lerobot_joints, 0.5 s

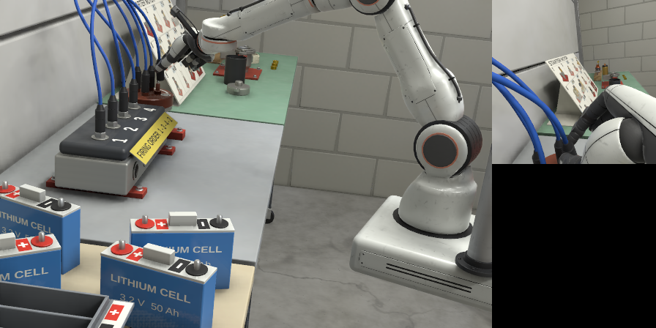R joints 5 29 89 -99 34 144, 880 -169 209, 73 1 -69, 25 -94 25, 5, tips 23 49 175, 25 86 177, 10 65 89, -15 62 79, -31 60 72. Torso joints 530. Base. Camera -115 1384 592, 39 -86 -34, -89 -44 9
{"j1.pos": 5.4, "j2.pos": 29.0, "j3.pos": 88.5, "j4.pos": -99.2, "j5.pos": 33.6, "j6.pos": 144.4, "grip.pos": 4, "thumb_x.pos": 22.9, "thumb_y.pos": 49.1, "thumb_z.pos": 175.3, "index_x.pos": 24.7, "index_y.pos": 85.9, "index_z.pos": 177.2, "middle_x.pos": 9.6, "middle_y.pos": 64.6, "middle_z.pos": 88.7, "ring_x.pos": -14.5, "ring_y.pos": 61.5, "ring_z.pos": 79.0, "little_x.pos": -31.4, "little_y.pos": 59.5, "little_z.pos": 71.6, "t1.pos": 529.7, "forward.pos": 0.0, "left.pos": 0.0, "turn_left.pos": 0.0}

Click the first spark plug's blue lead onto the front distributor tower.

{"j1.pos": 5.4, "j2.pos": 30.1, "j3.pos": 89.1, "j4.pos": -101.6, "j5.pos": 33.5, "j6.pos": 147.3, "grip.pos": 0, "thumb_x.pos": 24.7, "thumb_y.pos": 74.3, "thumb_z.pos": 165.5, "index_x.pos": 27.1, "index_y.pos": 59.5, "index_z.pos": 166.4, "middle_x.pos": 9.6, "middle_y.pos": 64.5, "middle_z.pos": 87.8, "ring_x.pos": -14.8, "ring_y.pos": 61.2, "ring_z.pos": 79.0, "little_x.pos": -30.9, "little_y.pos": 59.4, "little_z.pos": 71.8, "t1.pos": 529.2, "forward.pos": -0.1, "left.pos": 0.0, "turn_left.pos": 0.0}
